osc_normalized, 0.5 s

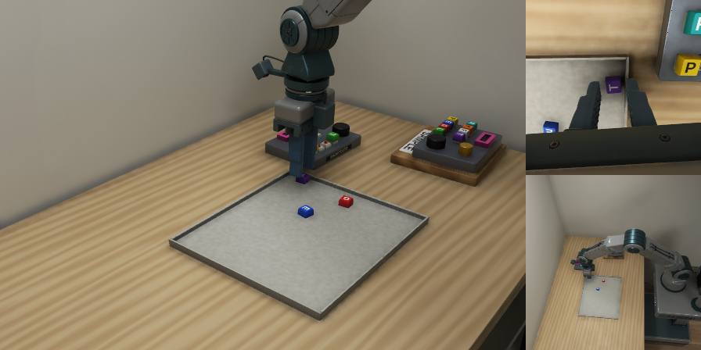R 611 -16 853, -1 0 -100, 7 -100 0, 27. Base. Camera 81 780 1318, 54 -71 -45, -79 -62 2

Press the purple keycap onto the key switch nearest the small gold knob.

[-0.003, 0.051, -0.044, 0.000, 0.000, 0.000, 0.51, 0.000, 0.000, 0.000]
